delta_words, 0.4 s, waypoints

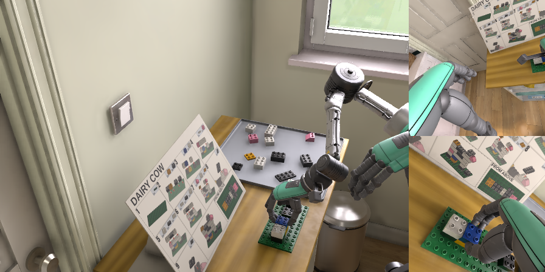R 180 862 887, -6 100 -5, -91 -3 41, 27, tips 16 25 124, 23 67 125, 6 67 125, -10 43 56, -22 42 51. L 330 562 663, 0 100 0, 100 0 2, 96, tips 15 12 123, 21 -106 124, 4 -106 125, -13 -107 122, -28 -104 102. Base. Camera 909, -2 54 84, 100 5 0

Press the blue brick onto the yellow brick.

R down 11 tipaway 0 close 16t501526492i499487497m500489496r500500501l500500500 L right 0 B500500501
